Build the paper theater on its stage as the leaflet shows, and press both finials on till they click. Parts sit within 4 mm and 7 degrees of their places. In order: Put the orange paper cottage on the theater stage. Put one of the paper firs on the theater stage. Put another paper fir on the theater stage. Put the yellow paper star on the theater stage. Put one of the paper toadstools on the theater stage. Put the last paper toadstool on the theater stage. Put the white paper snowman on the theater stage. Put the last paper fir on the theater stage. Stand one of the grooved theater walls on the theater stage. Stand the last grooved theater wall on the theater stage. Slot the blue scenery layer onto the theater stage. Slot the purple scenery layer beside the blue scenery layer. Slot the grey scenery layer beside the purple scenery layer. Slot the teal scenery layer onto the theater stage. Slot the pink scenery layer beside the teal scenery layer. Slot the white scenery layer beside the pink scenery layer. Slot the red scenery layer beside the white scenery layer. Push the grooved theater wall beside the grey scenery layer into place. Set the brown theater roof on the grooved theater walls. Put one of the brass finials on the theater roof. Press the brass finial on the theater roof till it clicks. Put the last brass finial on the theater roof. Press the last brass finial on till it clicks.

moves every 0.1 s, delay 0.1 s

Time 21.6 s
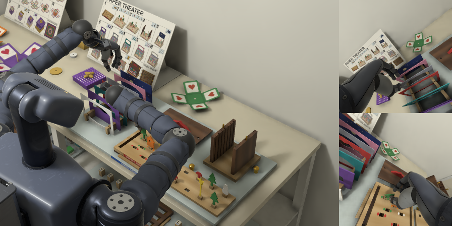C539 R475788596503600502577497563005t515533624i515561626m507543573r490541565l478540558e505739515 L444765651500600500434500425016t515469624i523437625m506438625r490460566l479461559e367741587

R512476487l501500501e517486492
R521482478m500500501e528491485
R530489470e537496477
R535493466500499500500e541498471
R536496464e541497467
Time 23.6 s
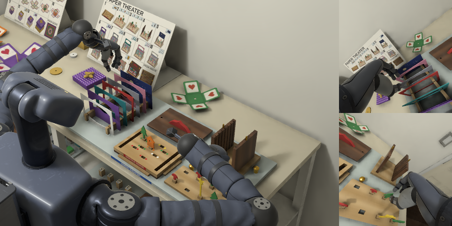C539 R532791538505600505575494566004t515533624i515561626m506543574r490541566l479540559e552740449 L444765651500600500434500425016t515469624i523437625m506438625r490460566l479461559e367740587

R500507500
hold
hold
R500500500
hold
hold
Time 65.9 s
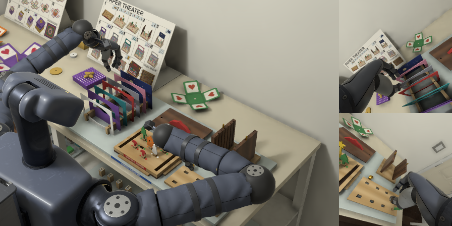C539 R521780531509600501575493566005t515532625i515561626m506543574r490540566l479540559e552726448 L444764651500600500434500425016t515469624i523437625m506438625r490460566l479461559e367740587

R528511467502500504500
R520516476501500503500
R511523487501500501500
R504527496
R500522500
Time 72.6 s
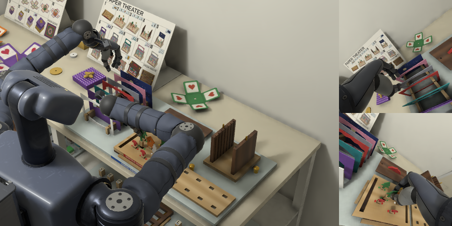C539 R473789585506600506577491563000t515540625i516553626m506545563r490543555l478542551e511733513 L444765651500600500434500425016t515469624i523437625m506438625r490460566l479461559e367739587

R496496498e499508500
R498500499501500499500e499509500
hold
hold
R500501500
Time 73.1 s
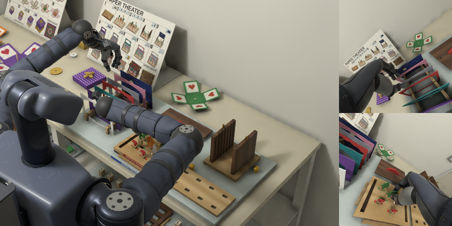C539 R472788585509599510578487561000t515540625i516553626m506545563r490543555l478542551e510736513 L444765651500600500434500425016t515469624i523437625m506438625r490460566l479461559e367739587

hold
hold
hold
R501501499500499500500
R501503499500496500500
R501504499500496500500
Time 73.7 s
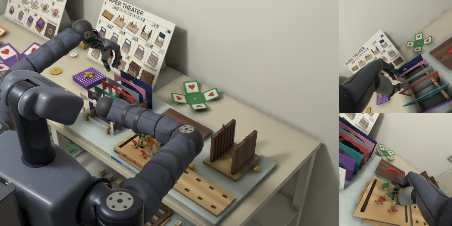C539 R472788585509599511577487563000t515540625i516553626m506545563r490543555l478542551e511737512 L444765651500600500434500425016t515469624i523437625m506438625r490460566l479461559e367739587

R501505499500498500500
R500506500
R500506500
R500506500
R500505500
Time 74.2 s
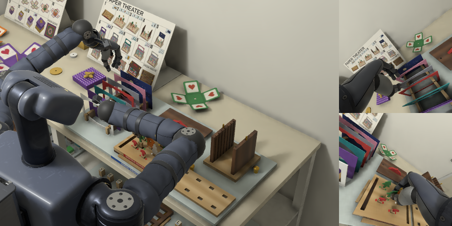C539 R472791585508599511575487565000t515540625i516553626m506545563r490543555l478542551e512738512 L444765651500600500434500425016t515469624i523437625m506438625r490460566l479461559e367739587

R500505500499500500500
R500506500498500501500
R500500500500500500500
hold
hold
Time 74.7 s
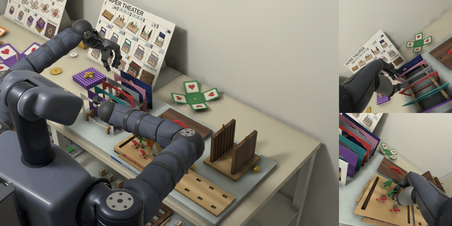C539 R472792585508599510575487565000t515541624i516554626m506545563r490543555l478542551e511739512 L444764651500600500434500425016t515469624i523437625m506438625r490460566l479461559e367739587

hold
hold
hold
R500500499
R500497499
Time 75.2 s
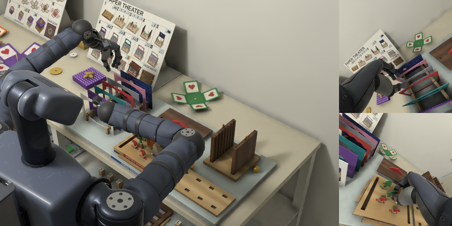C539 R472792585508599510575487565000t515541624i516554626m506545563r490543555l478542551e511739512 L444764651500600500434500425016t515469624i523437625m506438625r490460566l479461559e367739587

R500493500
R500491500
R500492499500499499500
hold
R500499500500500499500
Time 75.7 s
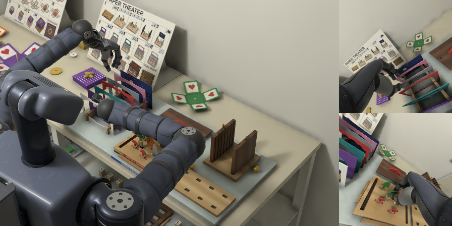C539 R472789584509599510575486565000t515541624i516554626m506545563r490543555l478542551e512737512 L444764651500600500434500425016t515469624i523437625m506438625r490460566l479461559e367739587

hold
R500501500
hold
R500501500
hold
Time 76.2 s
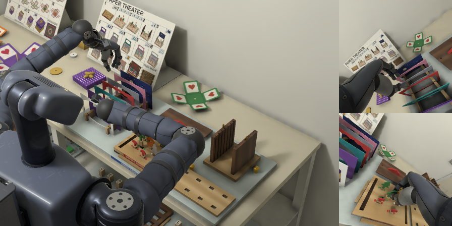C539 R472789585510599510574486565000t515541624i516554626m506545563r490543555l478542551e511737512 L444764651500600500434500425016t515469624i523437625m506438625r490460566l479461559e367739587

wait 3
R500501500
R500503500
R500504500
R500505500
R500506500
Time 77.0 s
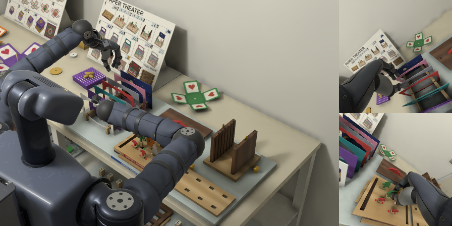C539 R472791585510599510574486565000t515541624i516554626m506545563r490543555l478542551e511738512 L444765651500600500434500425016t515469624i523437625m506438625r490460566l479461559e367739587

R500506500
R500505500499500501500
R501505500
R501505500
R501504500499500500500
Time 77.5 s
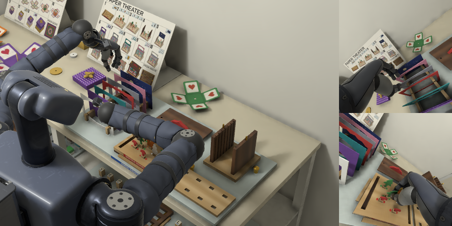C539 R472794585509599509575487565000t515541624i516554626m506545563r490543555l478542551e511740512 L444765651500600500434500425016t515469624i523437625m506438625r490460566l479461559e367739587

R500502500
hold
hold
R500500500
Rt501504499i501495499
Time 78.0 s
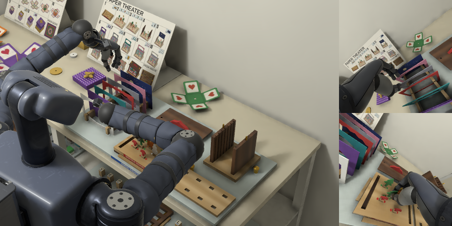C539 R472795585509599508574488566000t515541624i516554626m506545563r490543555l478542551e511740512 L444765651500600500434500425016t515469624i523437625m506438625r490460566l479461559e367739587

Rt500499500i500499500
Rt500498500i500501500
Rt500498500i499503500
Rt500497500i499504500
Rt500494499i499507499m500500502r500499502l500499501
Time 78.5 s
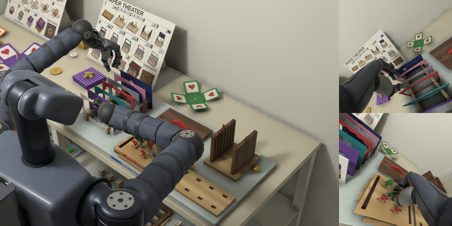C539 R472795585509599508574488566000t515538625i516556626m506545563r490543555l478542551e511741512 L444765651500600500434500425016t515469624i523437625m506438625r490460566l479461559e367739587

Ri499505499m500499506r500498506l501497503
Rm500499504r500499504l501498505
Ri500501500m500497505r500497504
Rm500499504r500499505l500500502
R500495500t500500501m500499504r500499505l500500502
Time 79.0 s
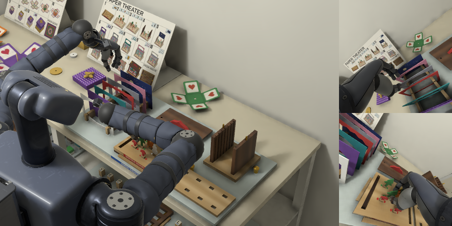C539 R472795585509599508574488566005t515532624i515561625m506543569r490540561l479539556e511741512 L444765651500600500434500425016t515469624i523437625m506438625r490460566l479461559e367739587

R500488500
R502478500m500500502r500500502l500500502e504486499
R504468499e505479499
R513464498m500501502l500500502
R526466498
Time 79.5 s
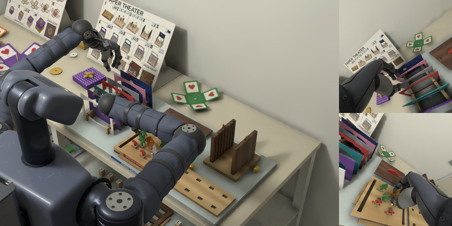C539 R475782585509599509574487566005t515532625i516561625m507543573r490540566l478539558e514733511 L444765651500600500434500425016t515469624i523437625m506438625r490460566l479461559e367740587

R535473498l501500501
R534483497
R526497497
R514512499
R506524500e503511497
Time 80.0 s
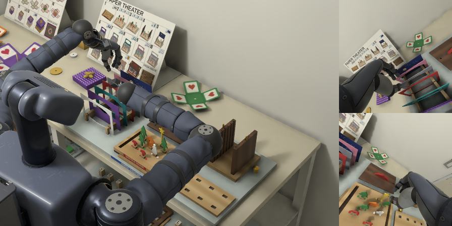C539 R489775584509599509574488566005t515532625i516561625m507543574r490540566l479539559e522729505 L444764651500600500434500425016t515469624i523437625m506438625r490460566l479461559e367739587

R502532500e501514499
R500530500e499515500
R500522500e499512500
R500510500e500505499
Re500502500
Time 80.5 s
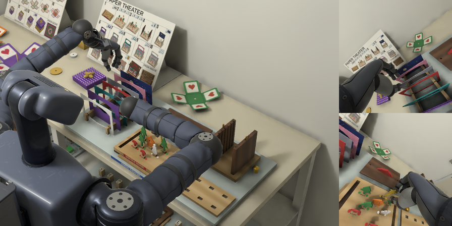C539 R490789584509599508574488566005t515532625i516561625m507543574r490540566l479539559e523737504 L444765651500600500434500425016t515469624i523437625m506438625r490460566l479461559e367739587

hold
R500500500
hold
Rt500499500i500502501
Rt500490502i500513503m499501510
Rt500474502i501527502m498514535
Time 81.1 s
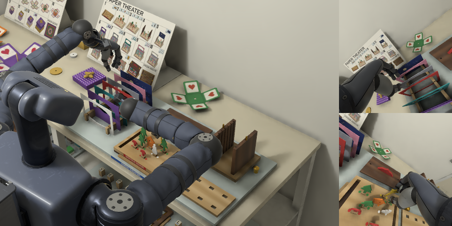C539 R490789584509599509574488566006t515532625i516563626m507543575r490540566l479539559e523737504 L444764651500600500434500425016t515469624i523437625m506438625r490460566l479461559e367740587

Rt501464499i505534499m497543547
Rt501466496i505528497m499557537
Ri506519496m501542516
Rt500490498i504509498m503523502
Rm502511499
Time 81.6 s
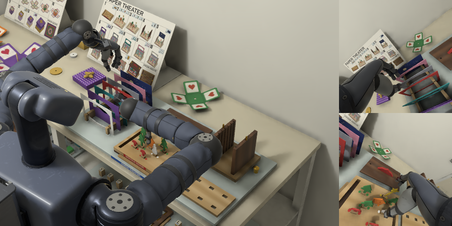C539 R490789584509599508574488566093t515491624i521603625m504596626r490540566l479539559e523737504 L444764651500600500434500425016t515469624i523437625m506438625r490460566l479461559e367740587

Rm501507500
hold
hold
hold
R501493500500499500500t500508501i500488501m500492500
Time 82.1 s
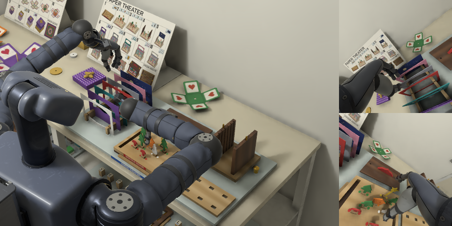C539 R490789584509599508574488566096t515488623i523606624m506606625r490540566l479539559e523737504 L444765651500600500434500425016t515469624i523437625m506438625r490460566l479461559e367740587

R504486499500497499500t500511501i500485501m500488500
R509481498500492498500t500514501i500487500m500488500
R514481498499487496500t500513500i500488500m500488500
R518484498499484495500t500513500i500487500m500488500
R519488498499482495500t500513500i500487500m500488500
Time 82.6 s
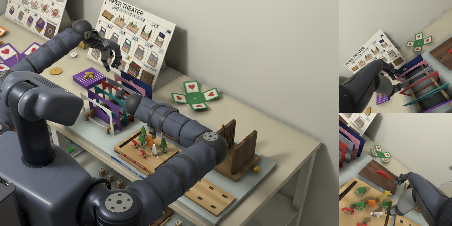C539 R495781583512599509564485576068t515505624i523586625m506590625r490540566l479539559e529731499 L444764651500600500434500425016t515469624i523437625m506438625r490460566l479461559e367740587

R520491498499482495500t500512500i500488500m500488500e518490480
R520493498499482495500t500510500i500489500m500488500e517490479
R520493498499482495500t500509500i500495500m500488500
R519494498499482495500t500507500i500496500m500495500
R520493498499483495500t500503500m500496500
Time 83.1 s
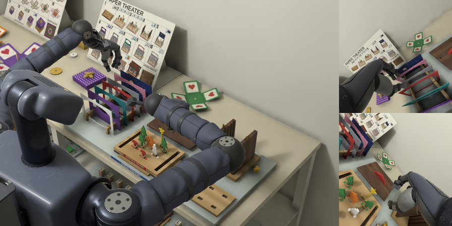C539 R506776583518598512533482593034t515522624i523570625m506571626r490540566l479539559e538727487 L444765651500600500434500425016t515469624i523437625m506438625r490460566l479461559e367739587

R520494497499483495500t500499500i501500500m500499500
R520493498499482494500t500504499i500497499m500496499r500500499l500500499
R520494498499482494500t500502500i500499500m500499500r500501500l500500501
R520494498499482495500t500504500i500498500m500498500r500500499l500501500
R519494498499482495500t500507499i500497500m500497499r500500497l500501498e507492484
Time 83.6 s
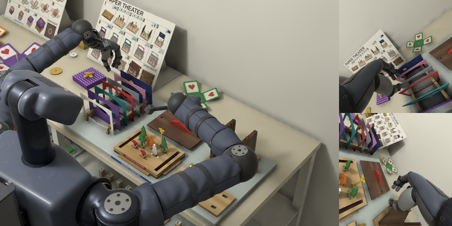C539 R517773582524596517498483598027t515526624i524567625m506568625r490540566l479539559e544725477 L444764651500600500434500425016t515469624i523437625m506438625r490460566l479461559e367739587

R520494498499482495500t500499500i500501500m500501500r500500501l500499500
R520493497499482495500r500500501l500499501
R520494497499482495500
R520494498499482494500
R520494498499482494500
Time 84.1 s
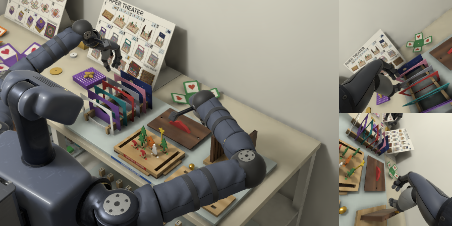C539 R526770581526594523467486593028t515526624i524568625m506568625r490540566l478539560e546722471 L444764651500600500434500425016t515469624i523437625m506438625r490460566l479461559e367739587

R520495498498482494500
R520498498498482494500
R520502498499482495500
R519509498499483495500
R517516498499485495500
